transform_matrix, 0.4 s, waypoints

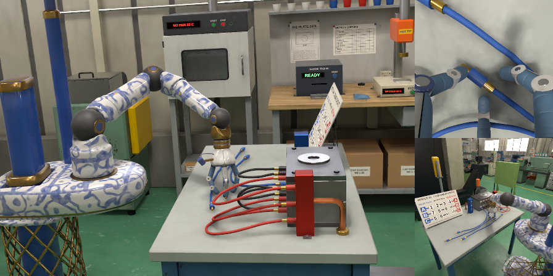R 503 29 858, 2 -18 -98, -9 98 -18, 49, tips 0 -33 147, 28 16 146, -28 16 146. Base. Camera 535 -1761 1525, -4 97 -26, 100 3 -6
matrix: -0.995 -0.095 0.017 0.503 -0.096 0.979 -0.180 0.029 0.001 -0.180 -0.984 0.858; gripper: 0.049; thumb: 0.000 -0.033 0.147; index: 0.028 0.016 0.146; middle: -0.028 0.016 0.146
base: 0.000 0.000 0.000

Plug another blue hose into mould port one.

matrix: -0.995 -0.095 0.013 0.503 -0.096 0.980 -0.177 0.030 0.004 -0.177 -0.984 0.854; gripper: 0.047; thumb: 0.000 -0.031 0.146; index: 0.027 0.016 0.147; middle: -0.027 0.016 0.146
